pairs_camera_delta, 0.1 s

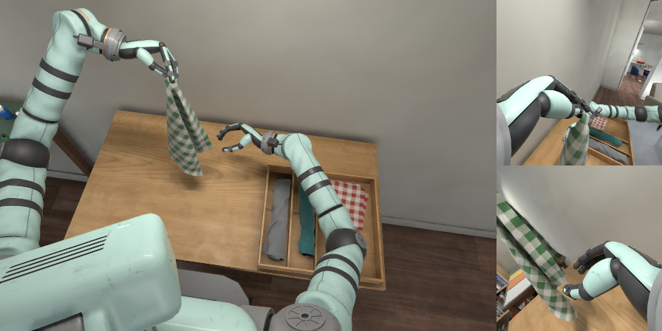R -70 -65 903, -92 39 6, -33 -84 43, 31, tips 13 18 105, 18 61 105, 3 61 105. L -165 -182 677, 55 81 18, -79 58 -18, 0, tips 10 -45 102, 18 -41 105, 1 -43 106. Base. Camera 985, 3 -47 -88

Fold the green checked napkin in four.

R: position x=-11 y=+2 z=+2 rotation rx=-0.1 ry=-0.6 rz=-0.7 grip=-1 thumb thumb_x=+0 thumb_y=+0 thumb_z=+0 index index_x=+0 index_y=+0 index_z=+0 middle middle_x=+0 middle_y=-1 middle_z=+0 | L: position x=+0 y=+0 z=+0 thumb thumb_x=+6 thumb_y=-23 thumb_z=-13 index index_x=-3 index_y=+19 index_z=-11 middle middle_x=+3 middle_y=+10 middle_z=-6
